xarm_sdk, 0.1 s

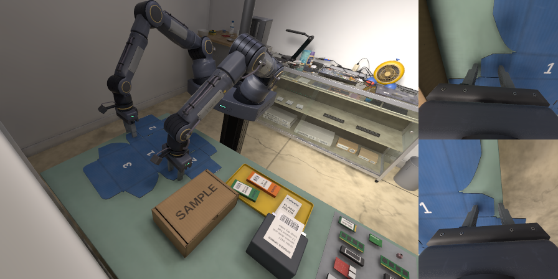R 575 -176 835, 1 8 -100, -12 -99 -9, 46. L 616 147 835, -1 -9 -100, -13 -99 9, 46. Base. Camera 959 497 1405, -66 -42 -63, -60 80 10
right.set_servo_cartesian([574.9, -176.5, 834.8, -175.1, 0.1, -7.0])
right.set_gripper_position(353)
left.set_servo_cartesian([615.5, 146.6, 834.9, 174.9, 0.0, -7.2])
left.set_gripper_position(355)
base.move(0.0, 0.0, 0.0)

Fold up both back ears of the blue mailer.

right.set_servo_cartesian([575.7, -171.4, 833.0, -175.0, 0.2, -7.0])
right.set_gripper_position(354)
left.set_servo_cartesian([615.0, 139.1, 833.1, 174.8, 0.0, -7.2])
base.move(0.1, 0.1, 0.0)
